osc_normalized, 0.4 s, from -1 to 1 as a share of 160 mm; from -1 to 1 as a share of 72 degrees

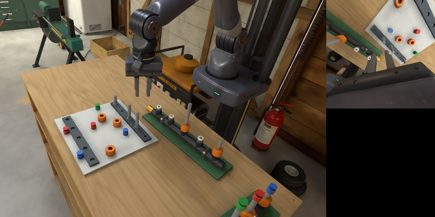R 572 68 164, -1 0 -100, 88 -47 -1, 26. Base. Camera 928 588 577, -53 -60 -60, -79 60 10

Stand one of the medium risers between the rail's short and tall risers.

[0.106, -0.270, -0.268, 0.001, -0.002, -0.074, 0.53, 0.000, 0.000, 0.000]
